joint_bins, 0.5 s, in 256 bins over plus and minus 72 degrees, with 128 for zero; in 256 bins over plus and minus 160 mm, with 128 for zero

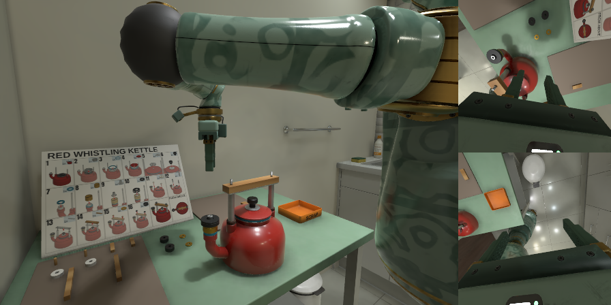R joints 164 51 -138 110 -87 108 -172, 381 -297 410, 3 1 -100, -1 -100 -1, 110. L joints 105 58 -97 104 -120 109 66, 460 308 234, 0 0 -100, 83 -56 0, 42. Torso joints 390. Base. Camera -42 570 345, 83 -54 -13, -54 -84 0

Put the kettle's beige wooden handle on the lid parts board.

128 128 128 128 128 128 128 255 124 130 143 164 127 139 209 97 128 128 128 128
